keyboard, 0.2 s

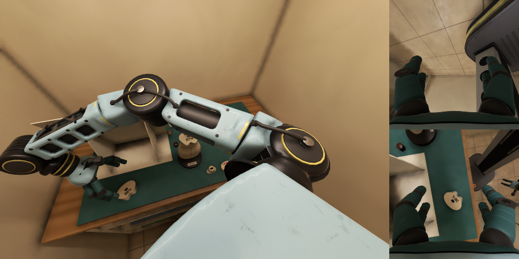R -274 458 155, 46 89 6, 12 0 -99, 101, tips 19 -58 131, 19 58 131, -19 58 131, -19 -58 131. L -107 974 -374, 39 90 -20, 8 19 98, 112, tips 19 66 131, 19 -66 131, -19 -66 131, -19 66 131. Base. Head -46 50. Camera 1478, 0 77 64, 100 0 0

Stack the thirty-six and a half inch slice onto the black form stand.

R> a2 f12 s1 e9 j1 x1
